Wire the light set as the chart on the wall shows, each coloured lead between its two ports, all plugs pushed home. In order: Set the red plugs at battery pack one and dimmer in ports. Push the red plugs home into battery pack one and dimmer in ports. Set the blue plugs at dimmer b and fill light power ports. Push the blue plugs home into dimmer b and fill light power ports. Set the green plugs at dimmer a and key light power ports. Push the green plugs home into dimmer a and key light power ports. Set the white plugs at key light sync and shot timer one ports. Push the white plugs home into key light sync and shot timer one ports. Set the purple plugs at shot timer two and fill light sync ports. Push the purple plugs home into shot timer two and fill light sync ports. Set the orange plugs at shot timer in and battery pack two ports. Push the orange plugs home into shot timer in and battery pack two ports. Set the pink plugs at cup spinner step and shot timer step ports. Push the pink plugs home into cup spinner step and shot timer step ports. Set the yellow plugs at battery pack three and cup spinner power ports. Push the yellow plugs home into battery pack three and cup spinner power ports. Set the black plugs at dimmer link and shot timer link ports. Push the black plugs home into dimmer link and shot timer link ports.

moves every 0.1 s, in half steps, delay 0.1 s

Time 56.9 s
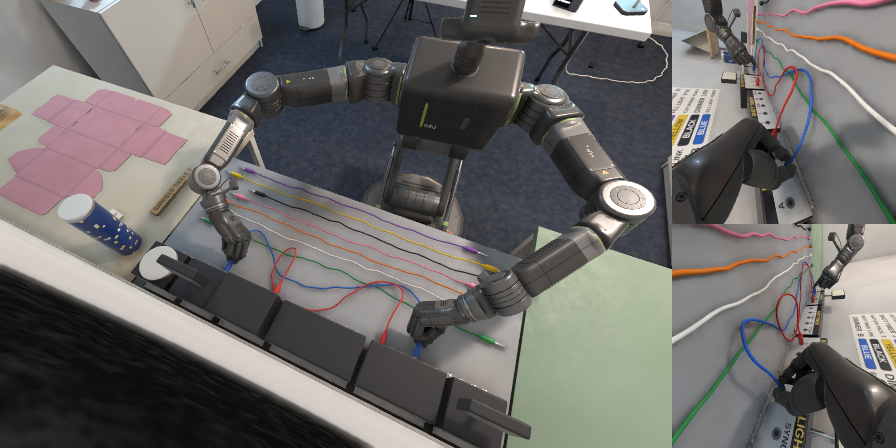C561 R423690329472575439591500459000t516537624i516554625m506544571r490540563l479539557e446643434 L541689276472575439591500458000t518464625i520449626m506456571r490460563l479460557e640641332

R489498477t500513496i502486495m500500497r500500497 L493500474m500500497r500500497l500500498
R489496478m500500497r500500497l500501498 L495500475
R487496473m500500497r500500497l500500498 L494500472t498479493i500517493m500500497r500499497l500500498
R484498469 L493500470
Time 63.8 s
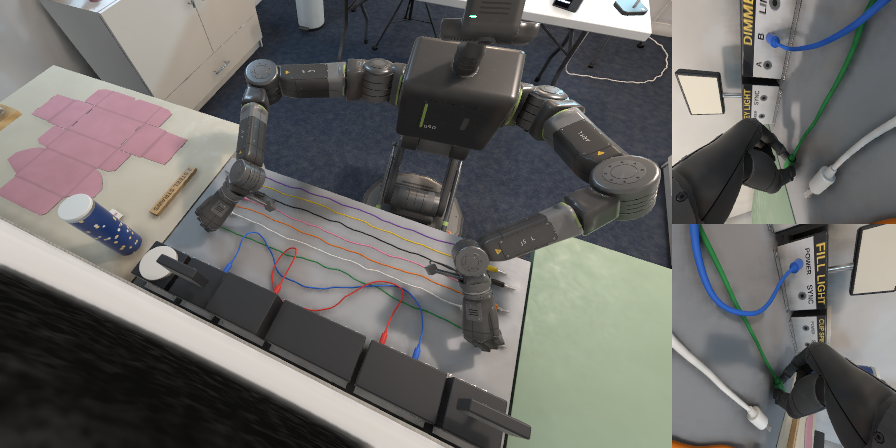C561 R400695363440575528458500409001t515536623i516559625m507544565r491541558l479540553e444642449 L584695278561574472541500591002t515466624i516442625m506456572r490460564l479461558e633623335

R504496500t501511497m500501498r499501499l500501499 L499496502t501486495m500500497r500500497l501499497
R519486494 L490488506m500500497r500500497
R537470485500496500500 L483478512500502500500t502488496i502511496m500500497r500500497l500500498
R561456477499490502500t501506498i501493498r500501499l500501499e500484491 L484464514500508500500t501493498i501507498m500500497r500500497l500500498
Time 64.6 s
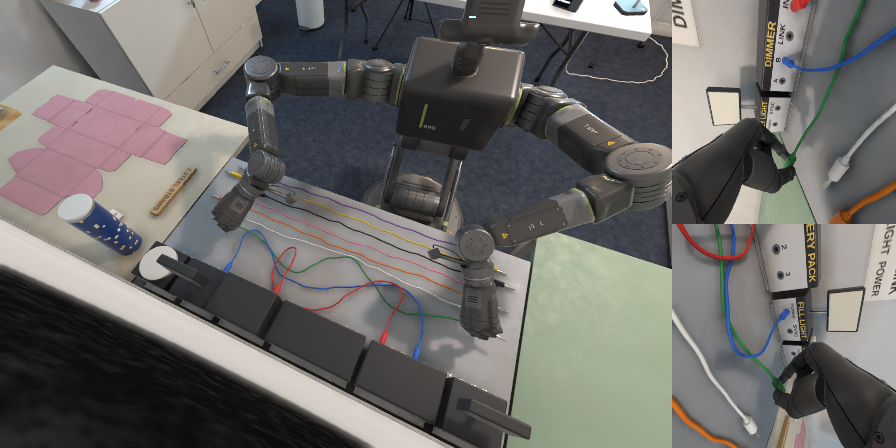C561 R421683355436574518473500404003t515534624i516559625m507545564r490542556l478542551e445638448 L580683282556574463555500584003t515466625i516442626m507456565r490459558l478459552e638615337

R591450467500474500500 L512450508500528500500
R591456467501474498500 L512458508500528500500
R593460467501474498500 L510464507502528501500
R594466465500474500500 L509470505502528501500
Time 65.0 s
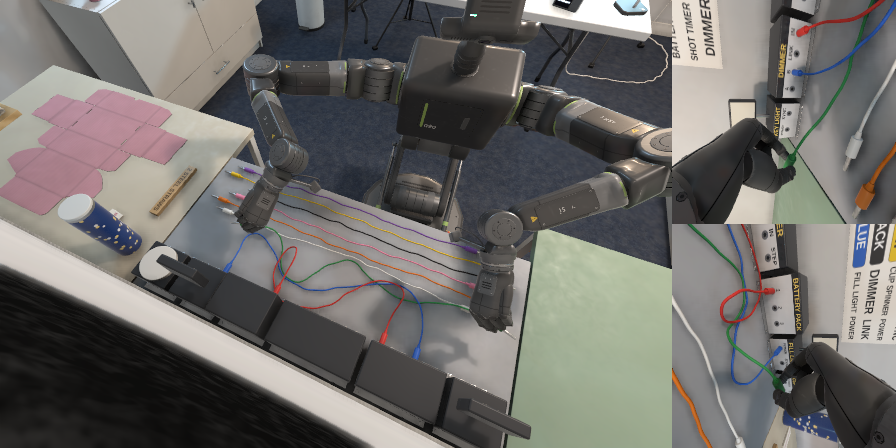C561 R440673348434575505492500400002t515535624i516560625m507545564r490542557l479542552e445634443 L582674283547574453571500570002t515466625i516442626m507456565r490458558l478459552e649611341

R593474462500474500500 L509476505500526500500
R594484460500474500500 L510482503499526502500
R595490459500472500500e510484449 L508488502499528502500
R596494457500472500500e514480446 L507492499500528500500e537504512
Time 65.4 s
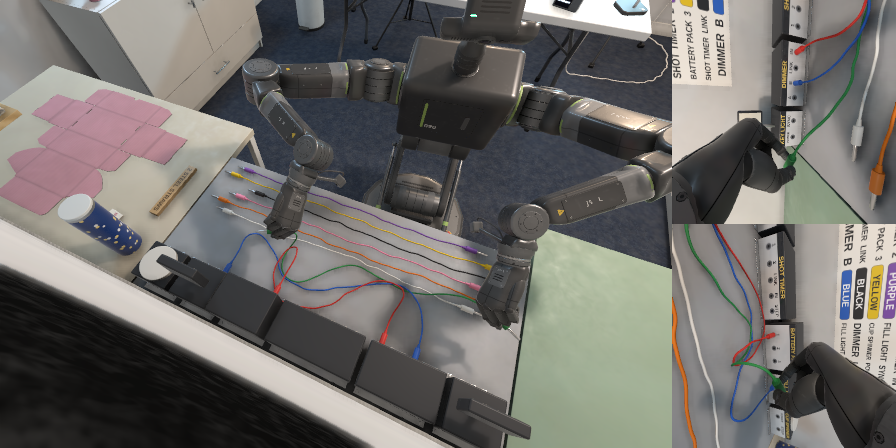C561 R461670339434574492512500401002t515535624i516560625m507545564r490542557l479542552e447631433 L583670283536574444584500554002t515466625i516442626m507456565r490458558l478459552e659611344

R594496456500472500500e517484444 L507496499500526500500e530504511
R594496456498472499500e517488444 L507494499500526500500
R592500459498474499500e520492443 L507500499502528501500
R593498458500472500500e523492442 L506498496500528500500
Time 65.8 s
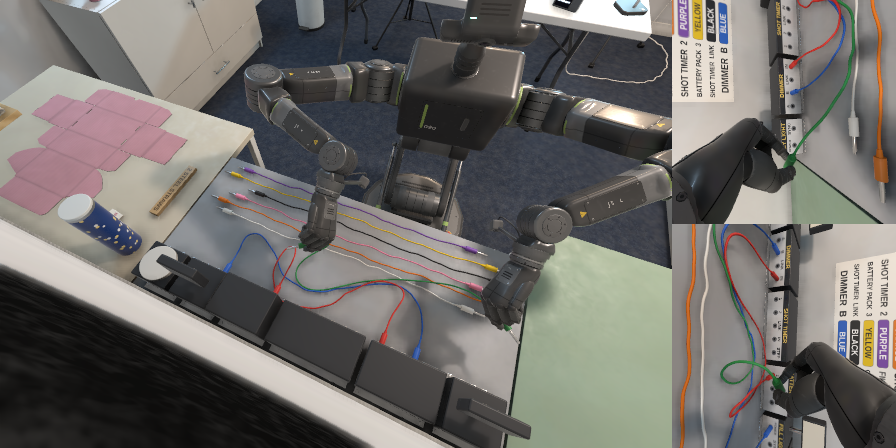C561 R481670329437574478532500405002t515535624i516560625m507545564r490542557l479542552e451628421 L583670282524574438593500536002t515466625i516442626m507456565r490458558l478459552e666613346

R593496458500472500500e529492438 L508496497499526502500
R593498458501472498500e530492441 L507500499502528501500e526518506
R592496457499472497500e533490443 L507500499500528500500
R592498457498472499500 L506502496500528500500e520514505
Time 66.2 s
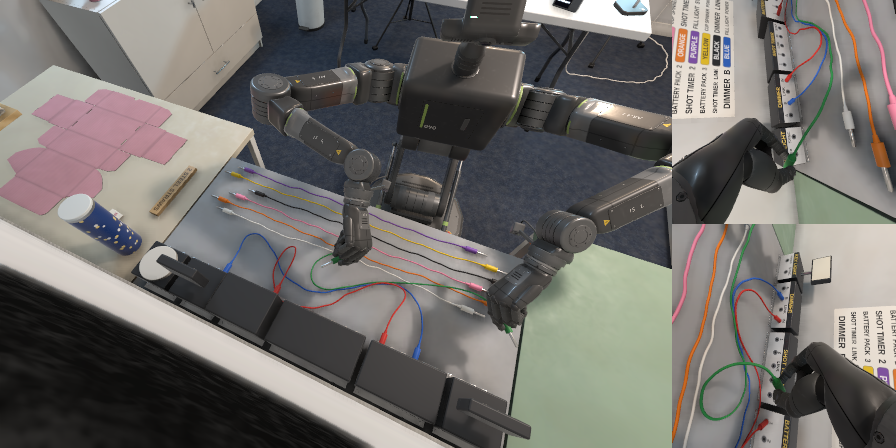C561 R502670319443575466551500414002t515535624i516560625m507545564r490542557l479542552e458626408 L584670281511574434599500516002t516466625i516442626m507456565r490458558l478459552e672615348

R591498459498472499500t500506498i501494498m500500501r500500501 L505498496500528500500
R590500456500472500500t501505499i501495499 L504502493500528500500
R587502452500472500500 L503506490500526500500
R586508450498472499500i501494498e548504446 L499512484500526500500
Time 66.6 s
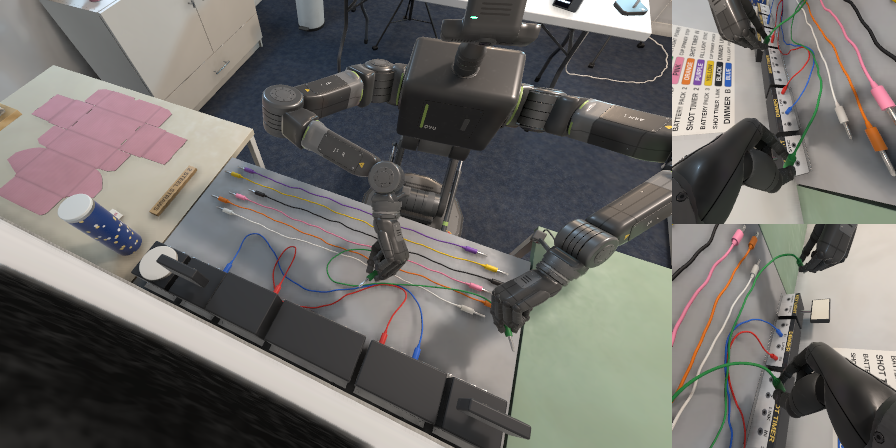C561 R522670308451575455568501427002t515535624i516560625m507545565r490542558l479542552e467626396 L585671279497575433600500496002t516466625i516442626m507456565r490458558l478459552e675618349

R582514445498474499500t501507498i501492497r500500499 L497516480500528500500
R576520440498474499500t500509497i501491497m500500499l500500499 L496520478498528499500
R573524436498474499500t500510497i501491497r500501498 L494524477498528499500
R566526437500476500500t501512496i502489496m500500498 L492524476500526500500
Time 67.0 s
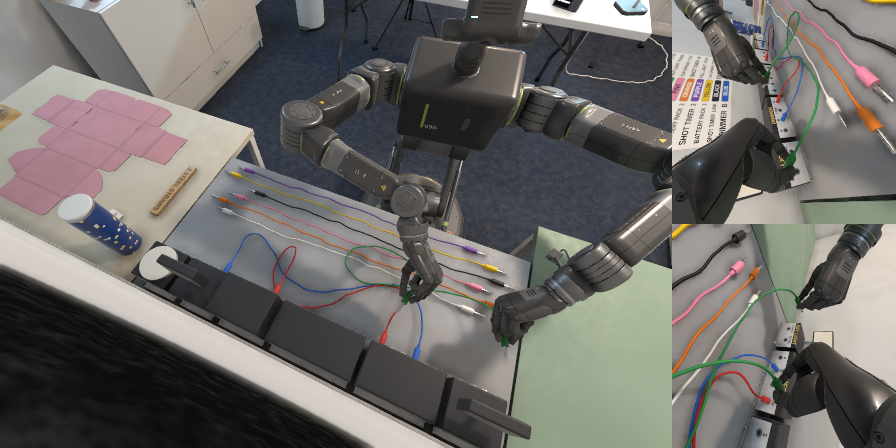C561 R540675295461575446581500441001t515535624i516559625m507545564r490542557l478542552e479629384 L584676274484574435597500476002t516466625i516442626m507456565r490458558l478459552e674628345

R561528437500476500500t502513496i502488496 L490524475500524500500
R553526444498478499500e555520463 L491520478498520499500
R543520455498482499500 L493516483498516499500
R531512466498488499500 L495512488497512501500
